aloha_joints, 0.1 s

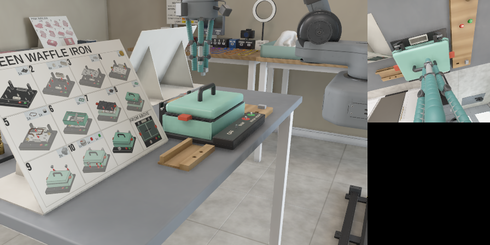R joints 10 -23 14 106 -20 72 -37, 524 42 180, -1 -1 -100, 50 -87 0, 21. Torso joints 711. Base. Camera 43 1014 355, 46 -83 -31, -88 -48 0
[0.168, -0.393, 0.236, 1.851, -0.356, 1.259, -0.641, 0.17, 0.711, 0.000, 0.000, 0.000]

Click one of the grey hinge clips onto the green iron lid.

[0.089, -0.380, 0.341, 1.691, -0.371, 1.315, -0.596, 0.08, 0.711, 0.000, 0.000, 0.000]
